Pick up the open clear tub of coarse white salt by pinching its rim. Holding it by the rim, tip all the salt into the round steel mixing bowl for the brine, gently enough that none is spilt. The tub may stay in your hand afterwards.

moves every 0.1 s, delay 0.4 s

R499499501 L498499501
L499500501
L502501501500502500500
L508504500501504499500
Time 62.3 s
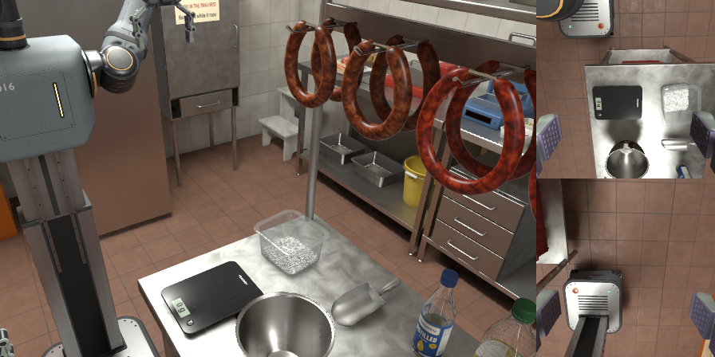C530 R399646343500600500417500444106e356617406 L447563503500600500583500556106e423533576

L514508499502507499500
L521512498503510498500
L527516496503513498500
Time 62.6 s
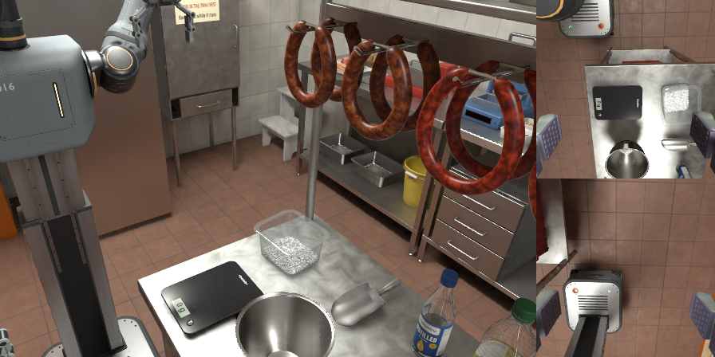C530 R399646343500600500417500444106e356617406 L447563503500600500583500556106e423533576

L532521494503515498500
L536526491502517498500
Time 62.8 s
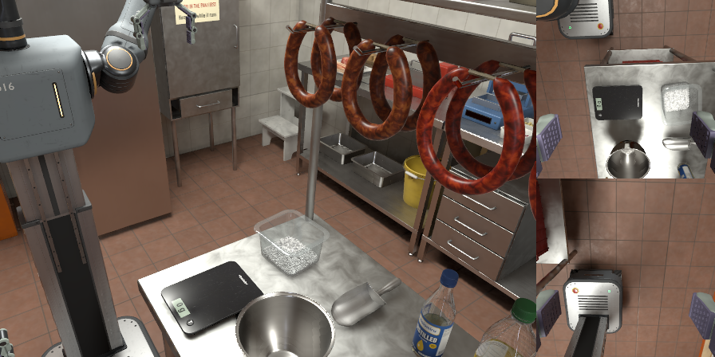C530 R399646343500600500417500444106e356617406 L447563503500600500584500554106e425534576

L538532487502519497500
L539537484502520497500
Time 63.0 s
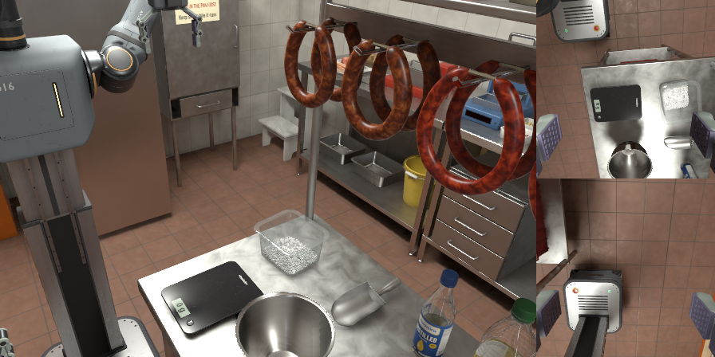C530 R399646343500600500417500444106e356617406 L452565503501600502587498549106e430535576

L537541480501520497500
L535546477500520497500
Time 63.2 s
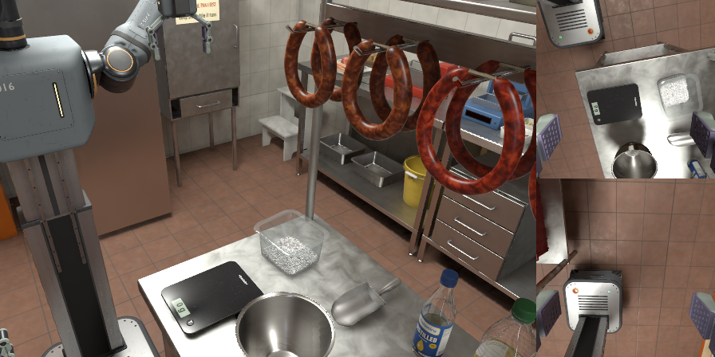C530 R399646343500600500417500444106e356617406 L458569501502600504591497540106e438538574

L531549474499519497500
L527552473498518498500
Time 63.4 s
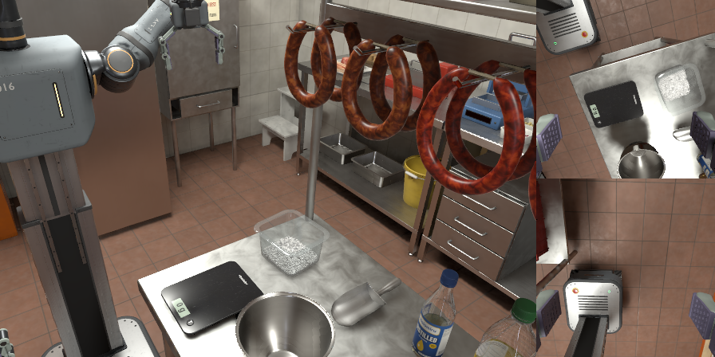C530 R399646343500600500417500444106e356617406 L463573500503600505595496532106e448544572

L521553473497517498500e532564476
L515553474496515498500e527571475
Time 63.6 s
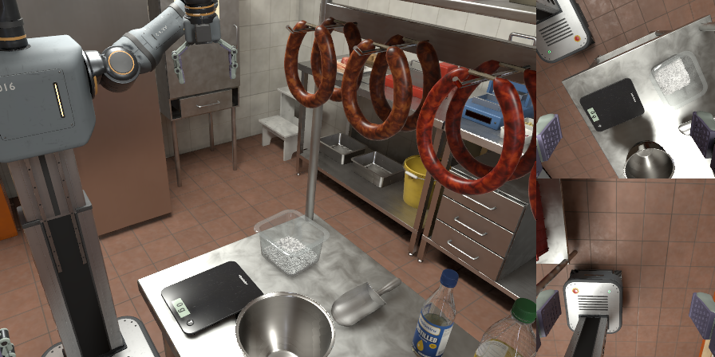C530 R399646343500600500417500444106e356617407 L472582495505600505598494517106e458551569

L510551475496513498500e517566476
L506548478497511499500
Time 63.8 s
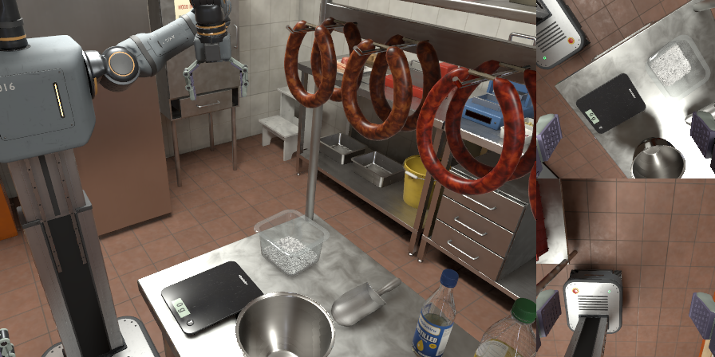C530 R399646343500600500417500444106e356617407 L477589492506600505600494507106e466560565

L501543480497509499500
L498537483497507499500
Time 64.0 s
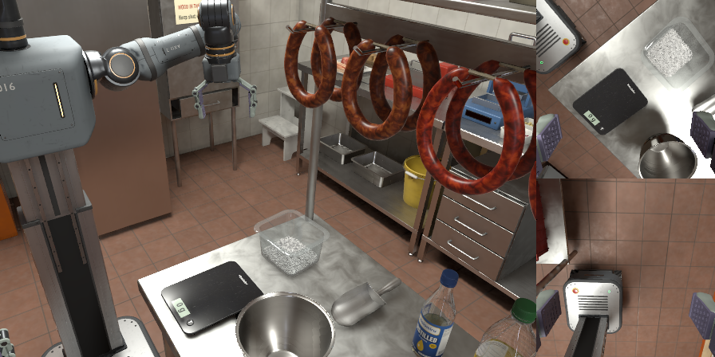C530 R399646343500600500417500444106e356617407 L484602485507600502600494493106e472570561

L496531487497505499500
L496524491498504500500
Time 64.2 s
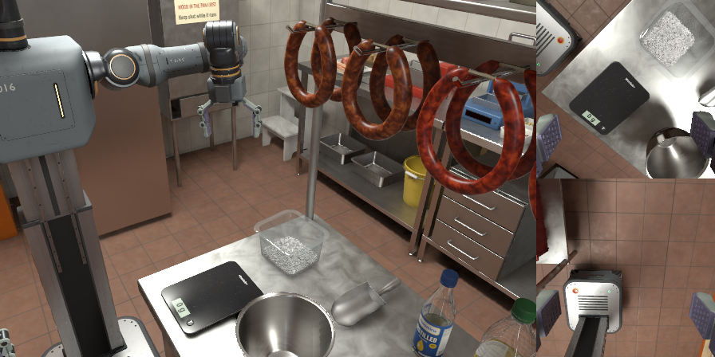C530 R399646343500600500417500444106e356617407 L486609481507600500599493487106e475583557

L497516494
R498499501 L498509497499502500500
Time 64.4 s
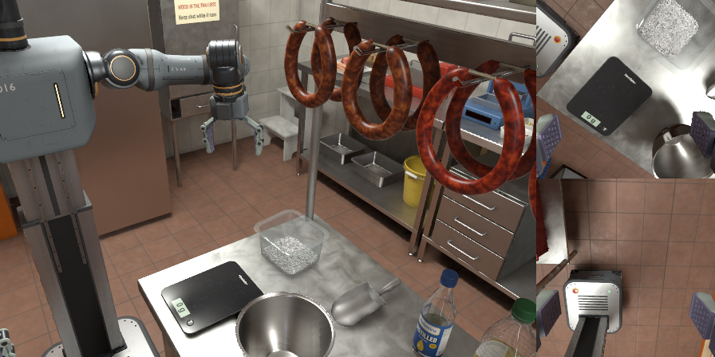C530 R399646343500600500417500444106e356617407 L487620476507600497597493479106e476593553

L498503500
hold
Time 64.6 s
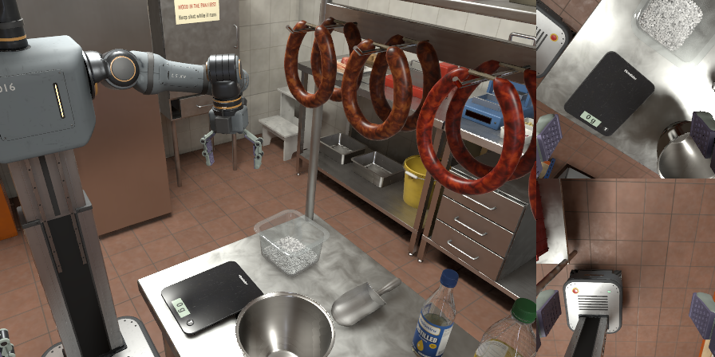C530 R399646343500600500417500444106e356617407 L487627473507600495597492475106e476600551

hold
hold
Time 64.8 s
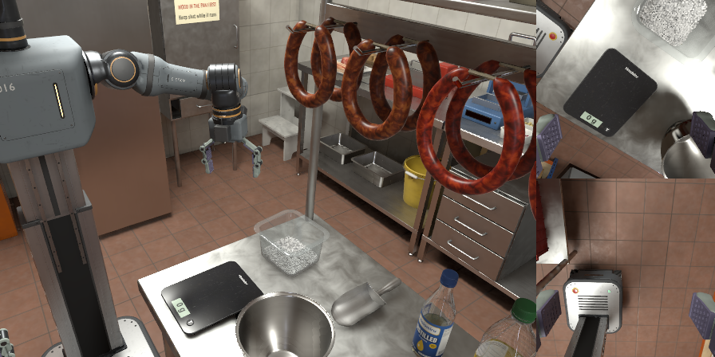C530 R399646343500600500417500444106e356617407 L486630471506600494596492474106e475605549

hold
hold
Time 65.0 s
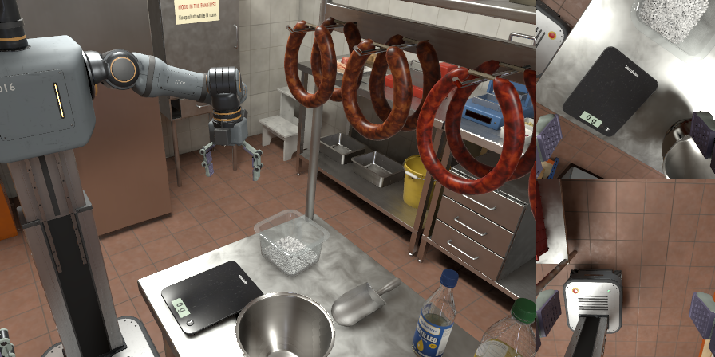C530 R399646343500600500417500444106e356617407 L486631471506600494596492473106e475606549

hold
L497498503
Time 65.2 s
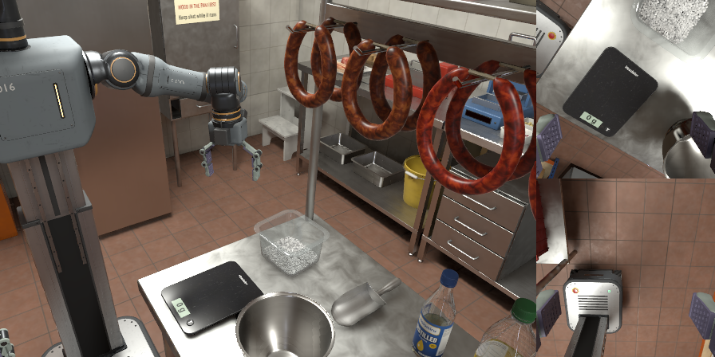C530 R399646343500600500417500444106e356617407 L486631471507600494596492473106e475605549

hold
hold
L498499503
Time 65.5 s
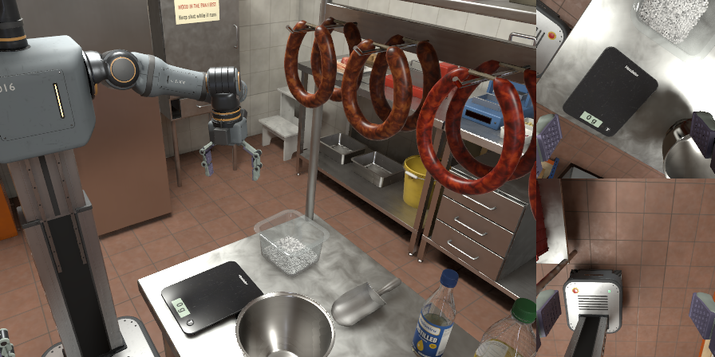C530 R399646343500600500417500444106e356617407 L486631471507600494596492473106e475605549

hold
hold
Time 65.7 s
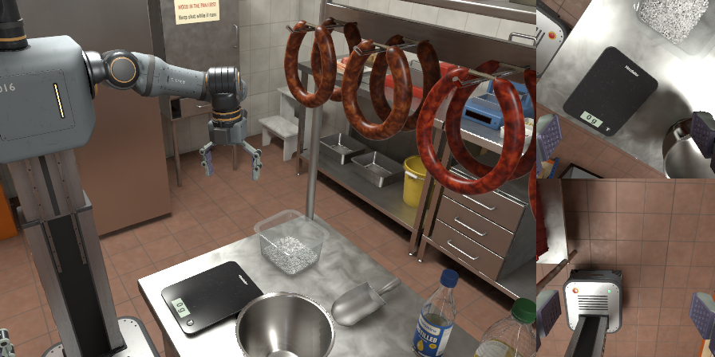C530 R399646343500600500417500444106e356617407 L486631471507600494596492473106e475605550

hold
L501502504502501496460
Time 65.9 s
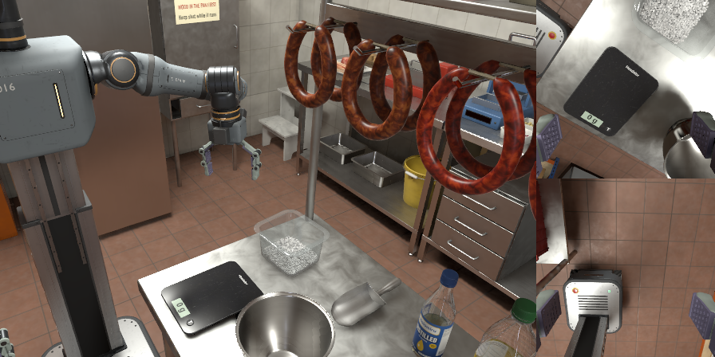C530 R399646343500600500417500444106e356617407 L486631471507600494596492473106e475604550

L505506507503502492460
L509509511505503486460
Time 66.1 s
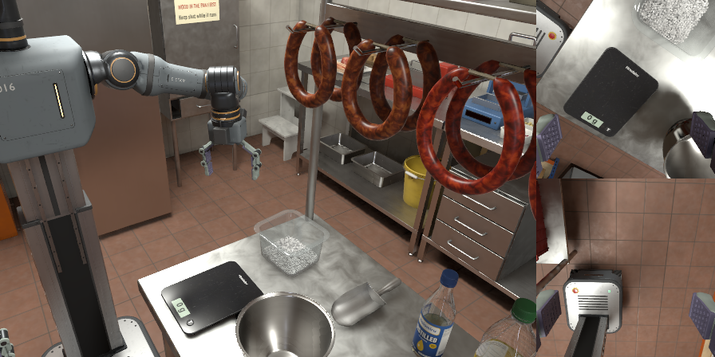C530 R399646343500600500417500444106e356617407 L486631471507600494596492473106e475603551

L512510514507504483461
L513509515508506481500
L513508515508506480500
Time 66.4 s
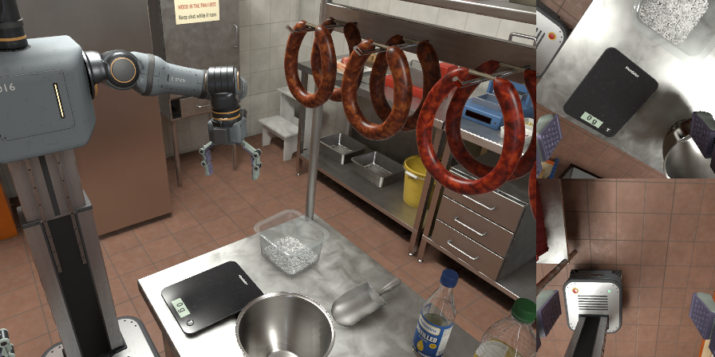C530 R399646343500600500417500444106e356617407 L486631471508600494596491472106e475604550

L512507515509507480500
L512506515509508481500
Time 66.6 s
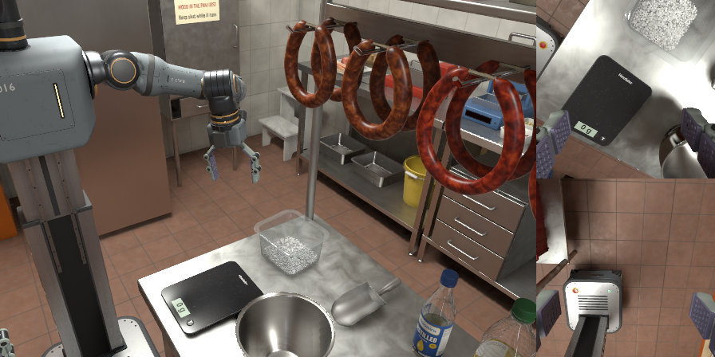C530 R399646343500600500417500444106e356617407 L488633473515599497594484470088e475603551

L512508517511509483500
L513510520513509485500
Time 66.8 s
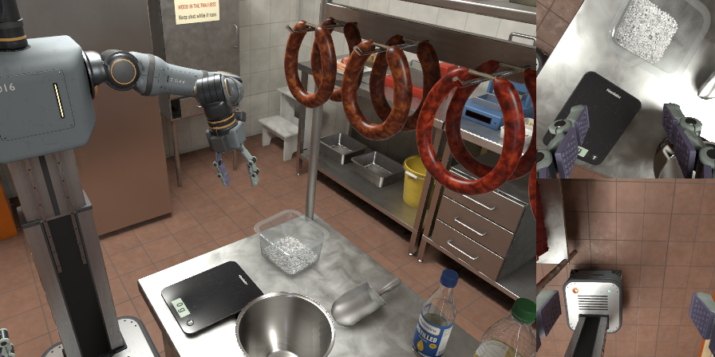C530 R399646343500600500417500444106e356617407 L491635475527596501591475466061e474604552

L514518523516508489500
L516526527518508494500
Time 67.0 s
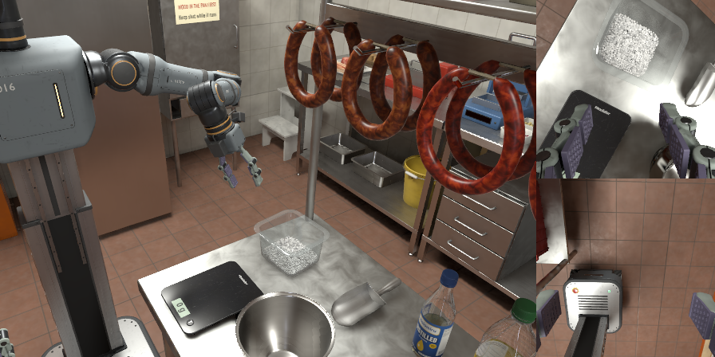C530 R399646343500600500417500444106e356617407 L494637477540592505585465461060e473605554

L518535530520506501500
L520539532520505505500
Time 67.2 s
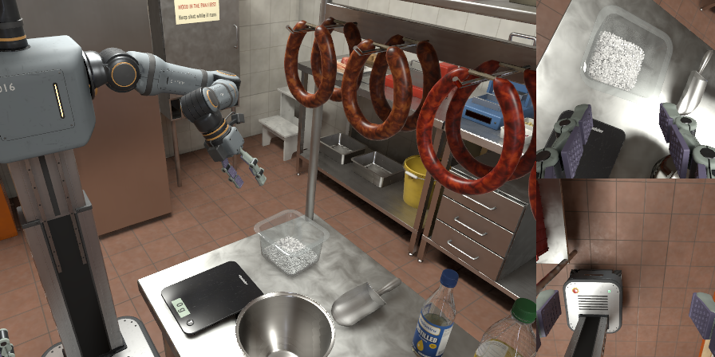C530 R399646343500600500417500444106e356617406 L496639480550586508578459454060e472604555

L519541531520505508500
L519540529519506508500
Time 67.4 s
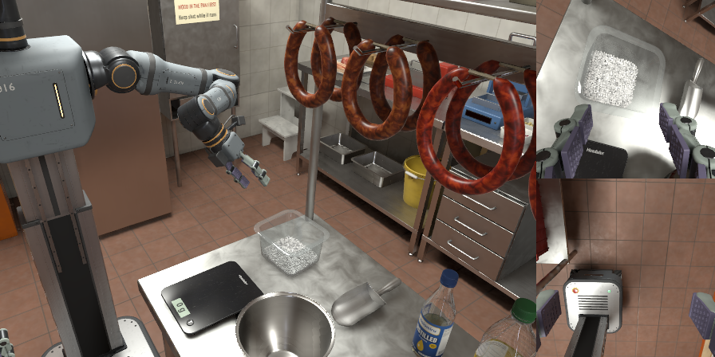C530 R399646343500600500417500444106e356617406 L498640482556582511573457448060e471606557

L514533524516506507500
L509524517512505505500
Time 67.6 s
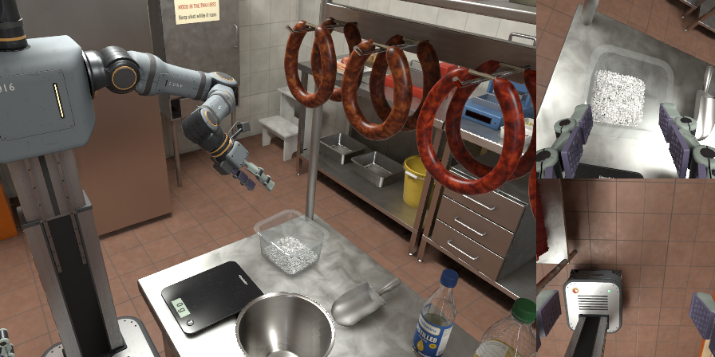C530 R399646343500600500417500444106e356617406 L503648488559578520569464437060e469608558

L504512510
hold
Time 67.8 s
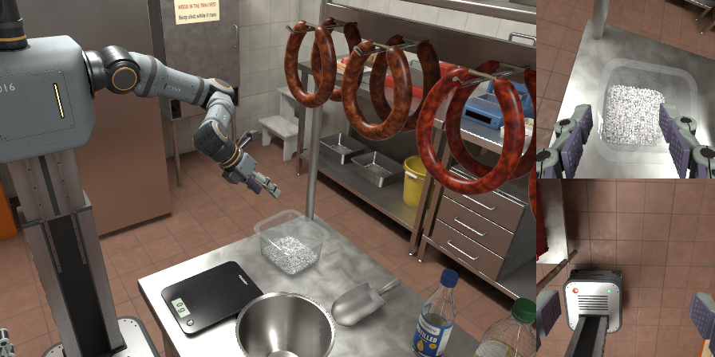C530 R399646343500600500417500444106e356617406 L507656494556577529568476431060e466614559

hold
L498499501500500500500
